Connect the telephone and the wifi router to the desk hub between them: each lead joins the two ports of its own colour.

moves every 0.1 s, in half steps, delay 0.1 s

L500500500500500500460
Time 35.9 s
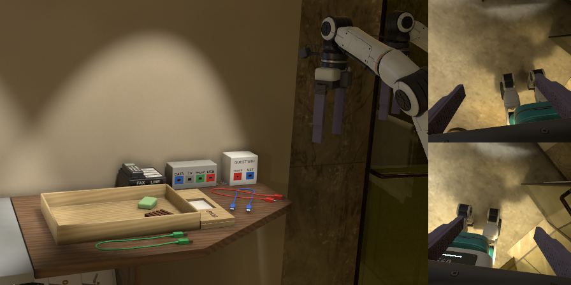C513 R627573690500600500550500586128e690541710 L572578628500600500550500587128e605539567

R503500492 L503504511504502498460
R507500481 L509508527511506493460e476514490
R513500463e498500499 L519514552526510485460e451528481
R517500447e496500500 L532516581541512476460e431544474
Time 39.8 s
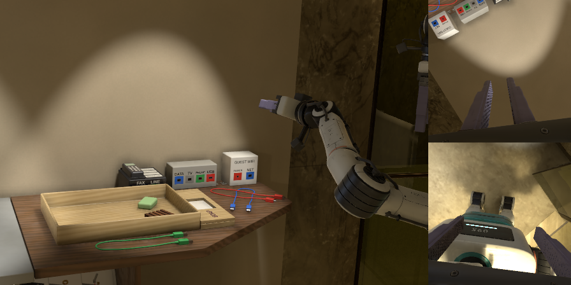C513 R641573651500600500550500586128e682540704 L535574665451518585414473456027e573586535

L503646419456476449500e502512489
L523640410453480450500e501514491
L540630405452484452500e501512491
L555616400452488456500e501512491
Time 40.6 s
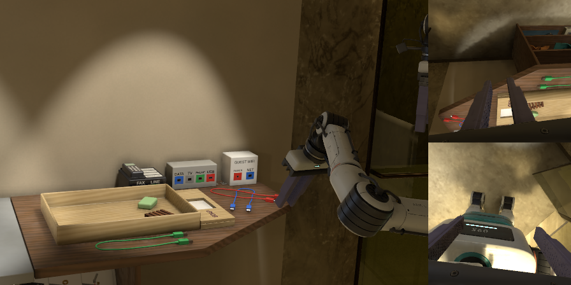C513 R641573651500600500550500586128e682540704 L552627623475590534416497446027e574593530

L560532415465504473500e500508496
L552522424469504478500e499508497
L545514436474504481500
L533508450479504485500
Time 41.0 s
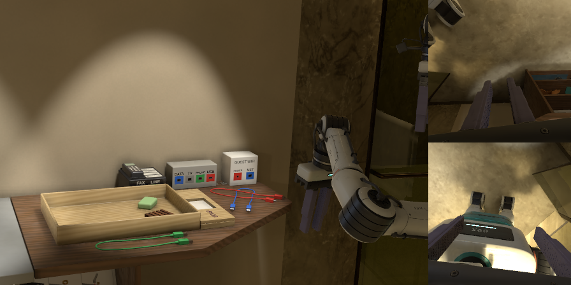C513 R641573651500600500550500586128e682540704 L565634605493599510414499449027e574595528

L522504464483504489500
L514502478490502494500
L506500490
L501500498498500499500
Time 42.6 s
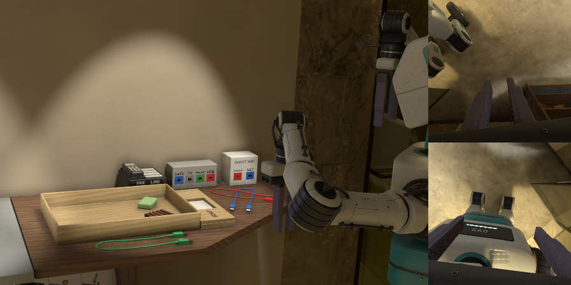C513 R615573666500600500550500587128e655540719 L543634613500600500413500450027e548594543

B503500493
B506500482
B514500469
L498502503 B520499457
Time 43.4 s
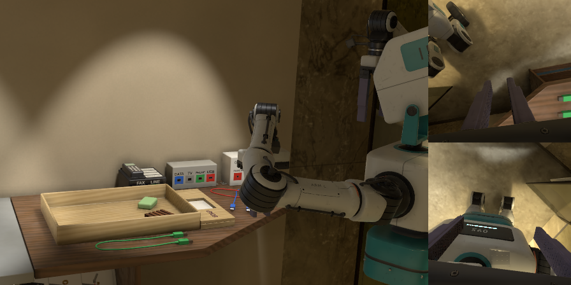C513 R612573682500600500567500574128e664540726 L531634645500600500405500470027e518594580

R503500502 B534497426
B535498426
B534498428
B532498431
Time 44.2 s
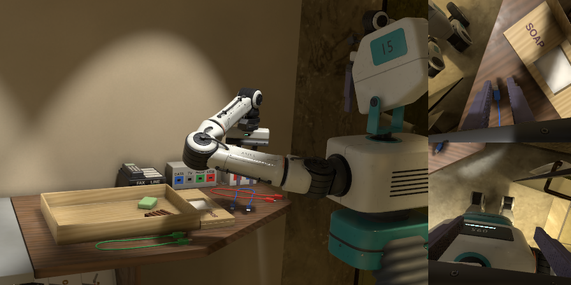C513 R617573714500600500591500541128e682540732 L527634713500600499401500511027e490594656

B511500476
R499500497 B505500488
R497500498 L498500496
hold
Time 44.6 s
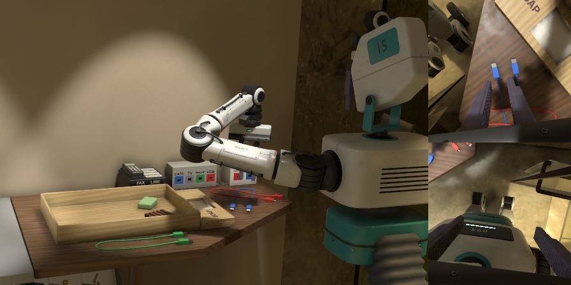C513 R619573718500600500594500535128e684540732 L529634723500600500402500517027e489594665

hold
hold
L494510501500498500500
L487520502500496500500
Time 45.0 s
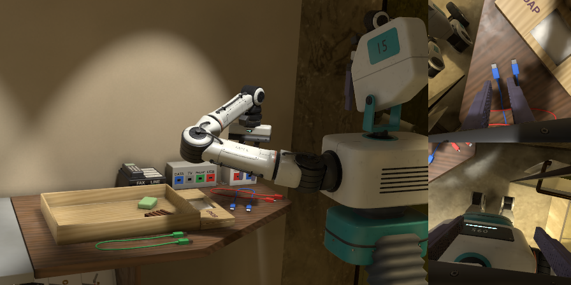C513 R618573718500600500594500535128e684540732 L529635722500600500401500517027e489595665

L476534504500494500500
L470544507500492500500
L468546506500492500500
L468544506
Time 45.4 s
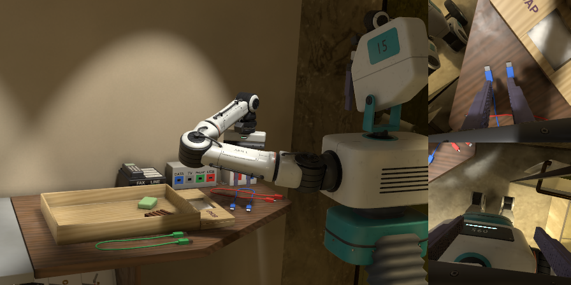C513 R618573718500600500594500535128e684540732 L524643723500600500401500512027e488599661

L476534504502498501500
L485522502
L492510502
hold
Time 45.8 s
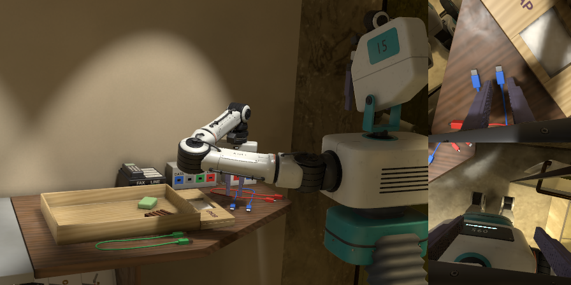C513 R618573718500600500594500535128e684540732 L519649724500600500401500511027e487601658

hold
hold
L502512501
L502528501503500499500
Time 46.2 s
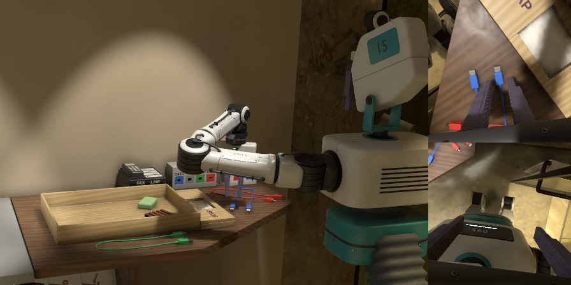C513 R619573718500600500594500535128e684540732 L519651724500600500401500511027e487602658

L501534498
L501532498
L502528501
L502524501500500500473
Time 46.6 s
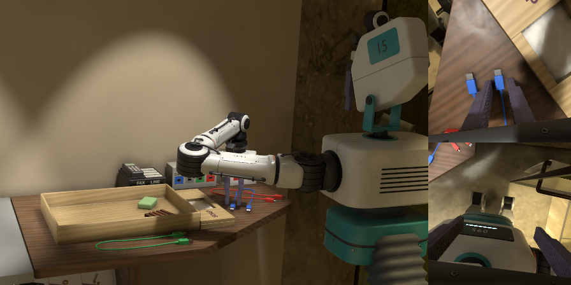C513 R618573718500600500594500535128e684540732 L519658724500600501401500511027e487604657

L500512500
L500504500
L500500500
hold
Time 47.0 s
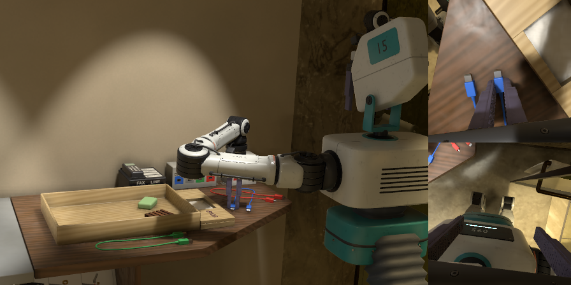C513 R618573718500600500594500535128e684540732 L519659724500600501401500511014e487605656

hold
L501484503500494500500
L504468509500486500500
L506452520500470500500e501480524
L511446528500454500500e504474535
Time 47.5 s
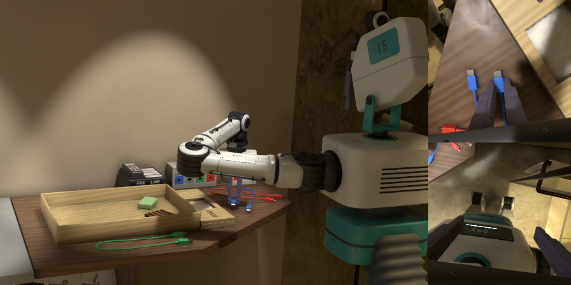C513 R618573718500600500594500535128e684540732 L520653726500600502400500498014e487602660

L516462536500438500500e508476545
L518484539500426500500e510482549
L519494542500420500500
L519498542500420500500
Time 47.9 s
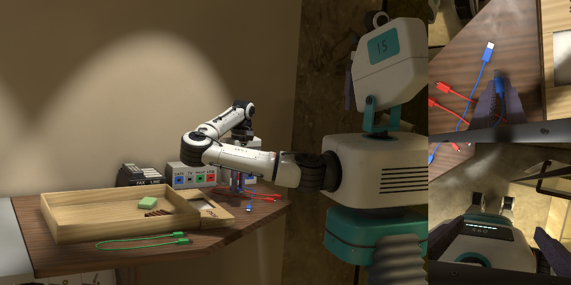C513 R618573718500600500594500535128e684540732 L524647735499600501415500447014e489598670

L519498542500420500500
L519498542500418500500
L519498542502418501500e515486540
L519498542502420501500e518480539
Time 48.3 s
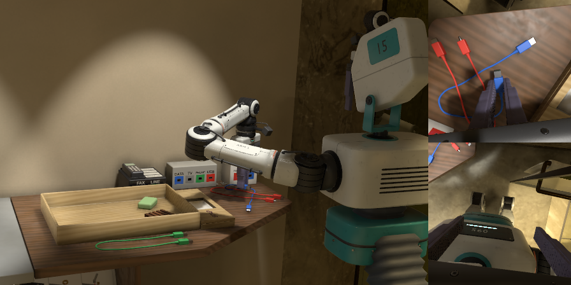C513 R618573718500600500594500535128e684540732 L528647744499600500463500407015e493596680

L519498542501420498500
L519498542501420498500
L519500542500420500500
L519498542502418501500
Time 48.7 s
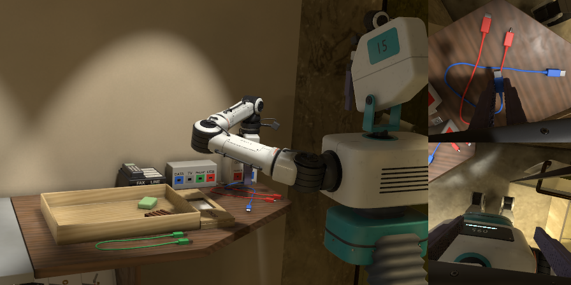C513 R618573718500600500594500535128e684540732 L532647754500600499524499403015e497593689

L519498542502418501500e522486533
L519498542500420500500e526484535
L519498542501420498500e526488535
L519496542503420499500e525490532
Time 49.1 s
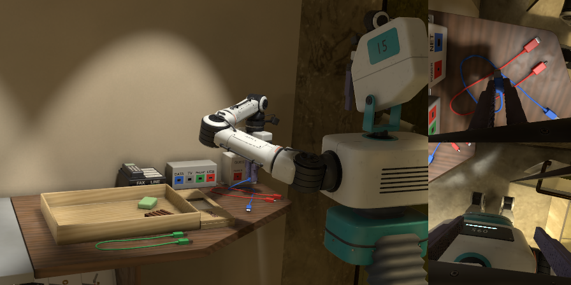C513 R618573718500600500594500535128e684540732 L537646763500600499576500435015e503590697

L520496540502418501500e528488531
L520498540500418500500
L519500542500420500500
L516504543502422501500
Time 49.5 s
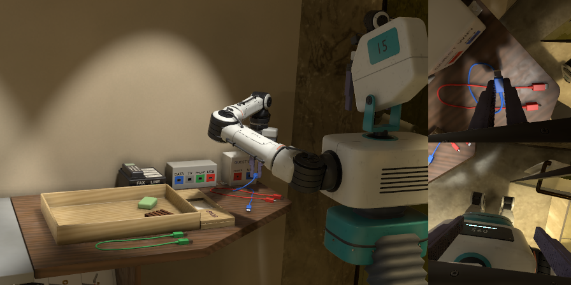C513 R618573718500600500594500535128e684540732 L541646772500600499600500493015e510589705

L508516545502430501500
L501528543503440499500
L496530533503460499500e516510519
L493524522500478500500e513502510
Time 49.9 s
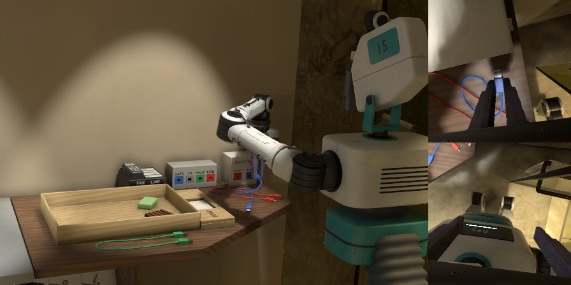C513 R618573718500600500594500535128e684540732 L542651781500600500593500537015e515591711

L495514511e507502507
L498504503502498501500
hold
hold
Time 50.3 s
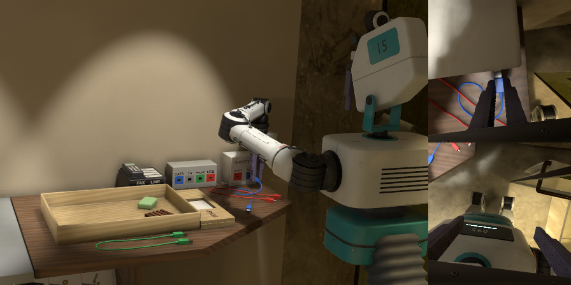C513 R618573718500600500594500535128e684540732 L541653783500600500591500541015e516591712

L496498510
L493498519498502499500
L493500522
L494502517
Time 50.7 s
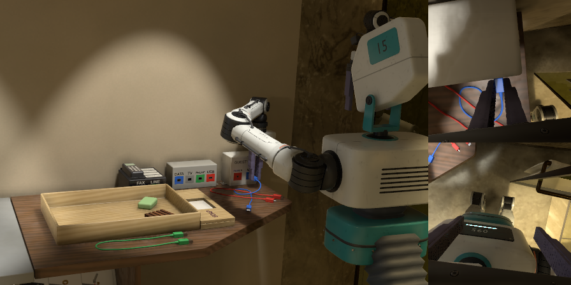C513 R618573718500600500594500535128e684540732 L540652786500600499592500540015e519591715

L493500515502500501500
L492500516504500500500
L490504520
L490502520503500502500
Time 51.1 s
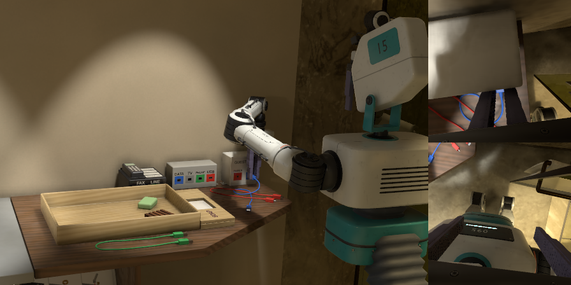C513 R619573718500600500594500535128e684540732 L539652789501600500592499540014e521592716

L490502524507500504500
L488504528
L491504522
hold
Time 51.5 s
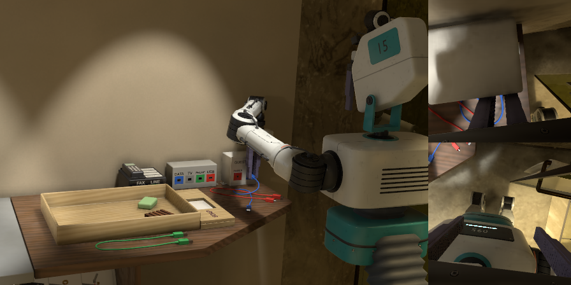C513 R619573717500600500594500535128e684540732 L538652790500600499592500539014e523592717

L493502515506500501500
L496502507503500499500
L499502502
L500502500500500500500
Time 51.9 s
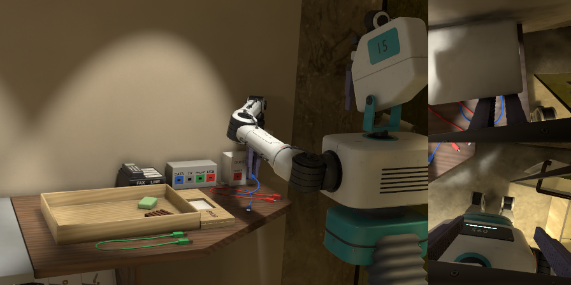C513 R619573718500600500594500535128e684540732 L538652790500600500592500540014e522592717

hold
hold
hold
L497502508503500502500
L494502513506500501500
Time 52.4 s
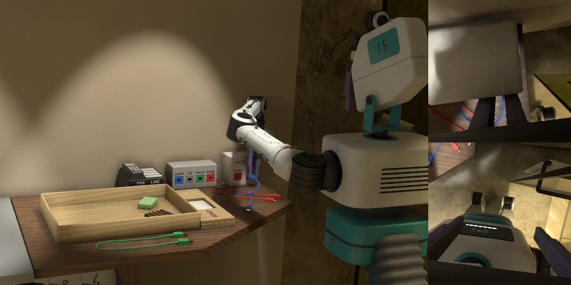C513 R618573718500600500594500535128e684540732 L538652790500600499592500540014e523592717

L492504521508500503500
L489504526510500504500
L488504528513500506500
L489506526516500505500
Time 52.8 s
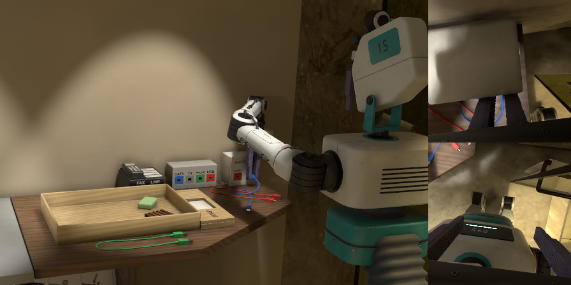C513 R619573717500600500594500535128e684540732 L538652790500600500592500540014e523593717

L489506526517500506500
hold
L488504528
L488504528508500503500
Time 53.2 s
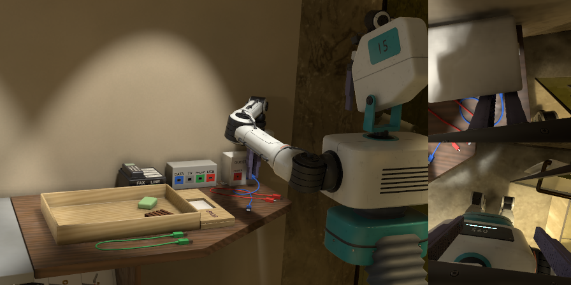C513 R619573717500600500594500535128e684540732 L538652790499600503592500539014e521592716

L488504528504498500500
L488502528503498499500
L489502526503500499500
L489504526504500500500
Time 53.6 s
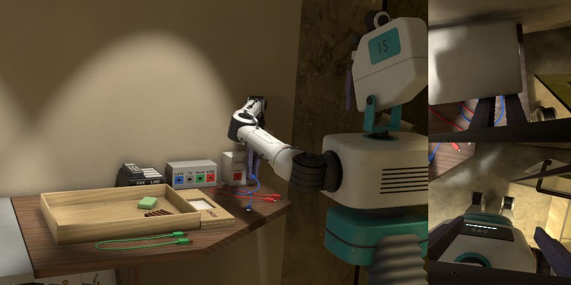C513 R619573717500600500594500535128e684540732 L538652790501600498592500540015e524593718

L489504526508500503500
L489504526511500505500
L489504526514498504500
hold
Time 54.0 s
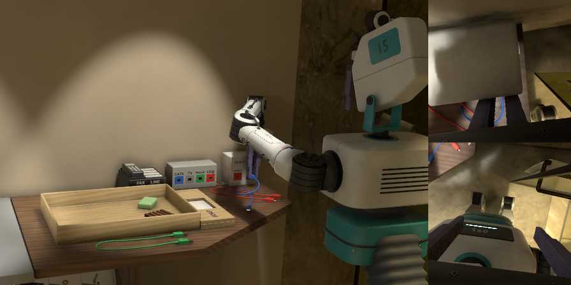C513 R619573717500600500594500535128e684540732 L538652790500600498592501539014e524593718

L492504516509500501500
L497502508504500500500e493492493
L498502503
L499502502502500501500
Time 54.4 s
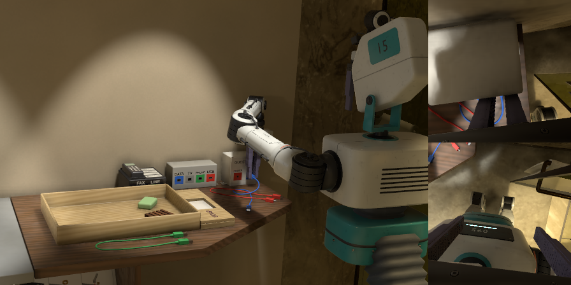C513 R618573718500600500594500535128e684540732 L538652790500600499592500540014e522592717

hold
hold
L496502510504500500500
L494504517506500501500
L490504524510500504500
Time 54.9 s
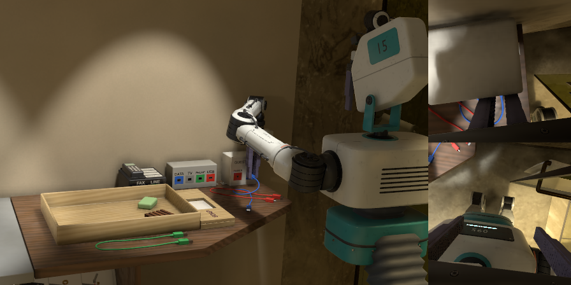C513 R619573718500600500594500535128e684540732 L538652790500600500592500539014e523592717

L487504529511500505500
L485506531513500506500
L485506531517500506500
L485506531519500507500
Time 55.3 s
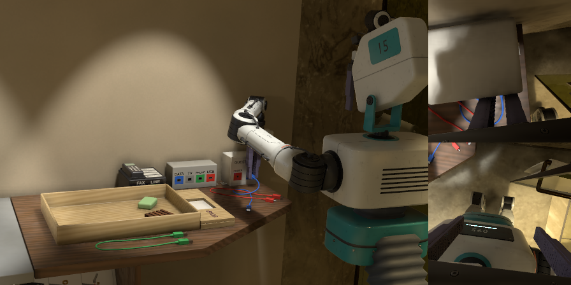C513 R619573717500600500594500535128e684540732 L538652790499600500592501539014e522592717

L485506531517498506500
L485506531514498504500
L485504531508500503500
L485504531504500500500
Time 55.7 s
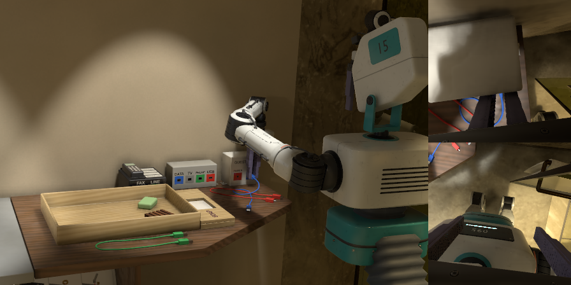C513 R619573717500600500594500535128e684540732 L538652790499600502592500540014e522592717

L485504531504500500500
L487504532506500501500
L488504530506498501500
L488504530511498502500
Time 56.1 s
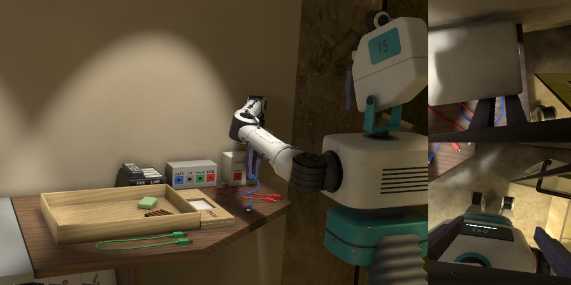C513 R619573717500600500594500535128e684540732 L538652790500600498592501539015e525593719

L487504529514500504500
L487504529516500505500
hold
L493504519511500502500
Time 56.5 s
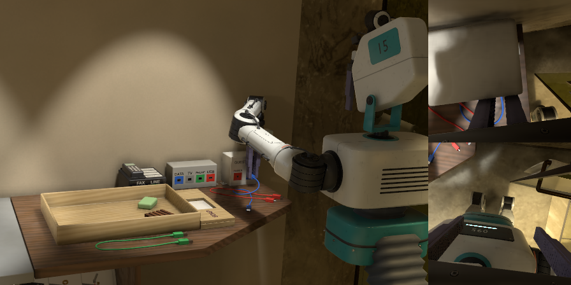C513 R619573717500600500594500535128e684540732 L538652790500600499592501539014e524593718

L497502508504500500500
L500502504503500499500
L501502503
hold
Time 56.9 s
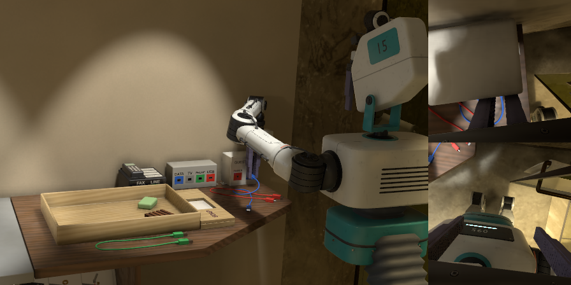C513 R618573718500600500594500535128e684540733 L538652790500600499592500540014e522592717

L501502503500500500500
hold
hold
L501500498
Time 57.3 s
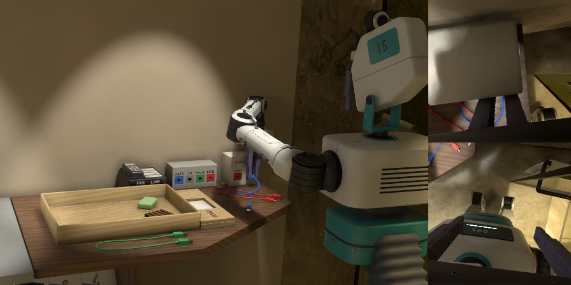C513 R619573718500600500594500535128e684540732 L538652790500600499592500540014e523592717

L502498497
hold
hold
L502498497498500499512
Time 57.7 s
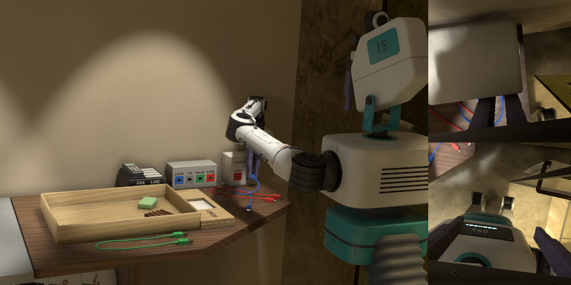C513 R618573718500600500594500535128e684540732 L538652790500600500592500540014e522592717

hold
hold
hold
hold
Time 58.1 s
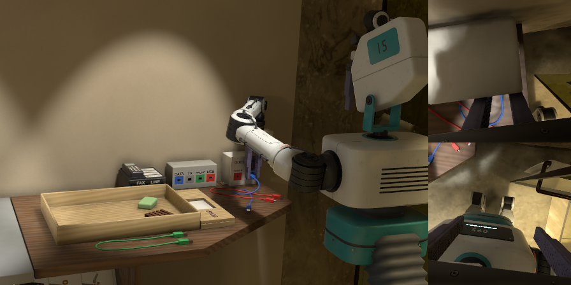C513 R618573718500600500594500535128e684540732 L538652789500600499592500540026e522592717

L500500500
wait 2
L504488493500504500500
L506472483500512500500
L508458468500528500500e480472478
